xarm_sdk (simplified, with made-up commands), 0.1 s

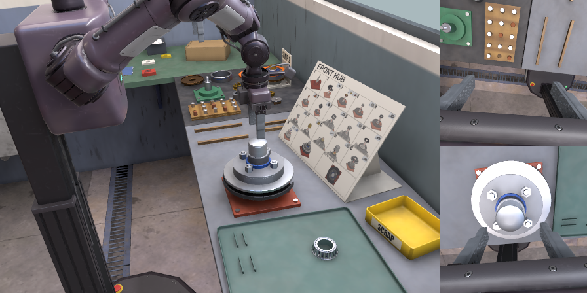R 456 -119 222, 0 0 -100, -4 -100 0, 74. L 403 435 344, 0 0 -100, 0 -100 0, 110. Base. Camera 199 -1010 705, 15 85 -50, 98 -21 -7
right.set_servo_cartesian([456.4, -119.0, 221.7, -180.0, 0.0, -2.3])
right.set_gripper_position(572)
left.set_servo_cartesian([402.7, 435.1, 344.0, 179.8, 0.0, -0.1])
left.set_gripper_position(850)
base.move(0.0, 0.0, 0.0)

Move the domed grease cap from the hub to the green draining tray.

right.set_servo_cartesian([456.3, -118.6, 213.3, -180.0, 0.0, -2.3])
left.set_servo_cartesian([402.6, 434.8, 344.2, 179.9, 0.0, -0.1])
base.move(0.2, -0.1, 0.0)
